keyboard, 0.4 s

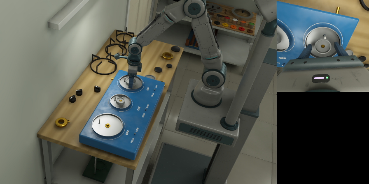R 91 1155 1392, 0 100 0, 5 0 100, 79. Base. Camera 1246, 7 66 75, 99 -11 0

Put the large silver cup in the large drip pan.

> d5 r26 w5 q1
